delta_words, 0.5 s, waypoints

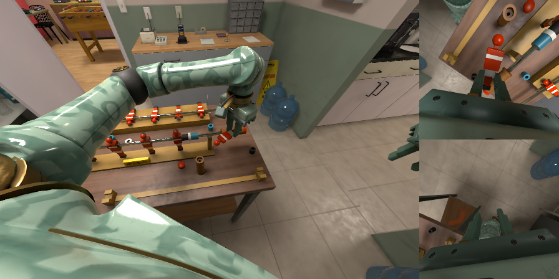R 504 311 186, 12 98 14, 75 0 -66, 35. L 80 354 333, 0 100 0, -61 0 79, 22. Base. Head 25 50. Camera 523, 0 77 64, 100 0 0

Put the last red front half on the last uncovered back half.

R left 1 away 1 L left 143 up 6 away 130 ccw 25 close 10 B500500500 E499500
